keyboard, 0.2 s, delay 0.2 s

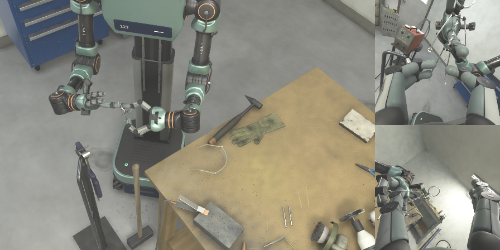R -171 1032 836, 89 -38 -25, -46 -79 -41, 126, tips 0 -75 145, 12 74 147, -12 74 147. L -135 1138 852, -98 17 13, 4 -48 87, 19, tips 0 22 131, 12 -10 129, -12 -17 131. Camera 1428, 6 81 59, 100 -8 0

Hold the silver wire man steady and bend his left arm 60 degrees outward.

R> a1 r6 w3 L> x15
